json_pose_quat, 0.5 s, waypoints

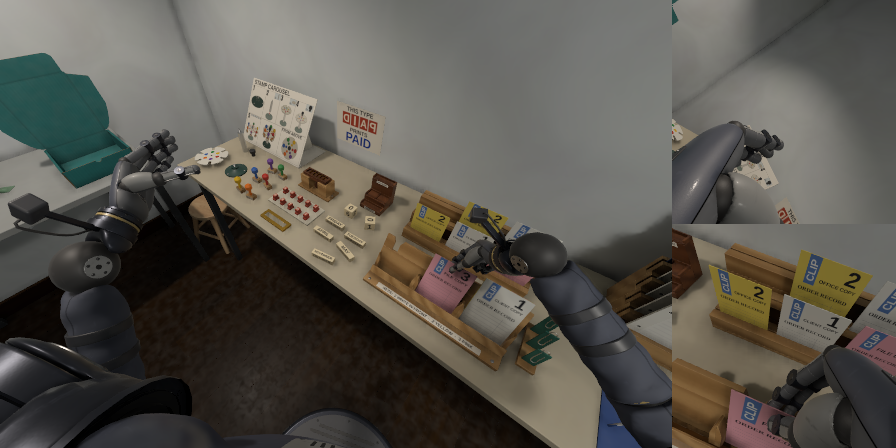R 534 -166 157, -6 43 -90, 90 -37 -23, 0, tips 15 40 125, 24 53 126, 6 53 126, -10 41 60, -21 40 54. L 431 404 438, 83 -53 16, -51 -85 -13, 96, tips 15 12 123, 21 -106 124, 4 -106 125, -13 -107 122, -28 -104 102. Camera 126 22 683, 65 19 -74, 28 -96 0
{"right": {"position": [0.534, -0.166, 0.157], "rotation": [0.202, -0.823, -0.522, -0.095], "gripper": 0.000, "thumb": [0.015, 0.040, 0.125], "index": [0.024, 0.053, 0.126], "middle": [0.006, 0.053, 0.126], "ring": [-0.010, 0.041, 0.060], "little": [-0.021, 0.040, 0.054]}, "left": {"position": [0.431, 0.404, 0.438], "rotation": [0.162, 0.608, -0.220, 0.745], "gripper": 0.096, "thumb": [0.015, 0.012, 0.123], "index": [0.021, -0.106, 0.124], "middle": [0.004, -0.106, 0.125], "ring": [-0.013, -0.107, 0.122], "little": [-0.028, -0.104, 0.102]}}

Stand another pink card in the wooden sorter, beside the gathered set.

{"right": {"position": [0.535, -0.166, 0.154], "rotation": [0.200, -0.823, -0.524, -0.097], "thumb": [0.015, 0.041, 0.125]}, "left": {"position": [0.430, 0.405, 0.438]}}
